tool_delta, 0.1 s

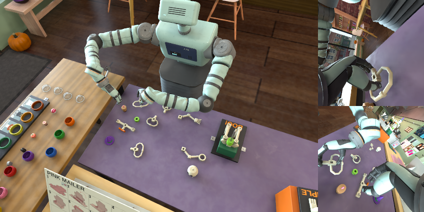R -294 948 700, 1 100 0, 72 0 -70, 21, tips 13 23 105, 18 57 106, 4 56 105. L -184 1058 773, -39 92 -4, 20 5 -98, 40, tips 13 -18 106, 19 -69 106, 3 -71 105. Base. Camera 1098, -6 82 56, 100 7 0

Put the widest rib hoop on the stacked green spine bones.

R500500500500500500501t500500500i499500500m500500500 L515528467494499486485t501492499i500508499m500500500 B500500500
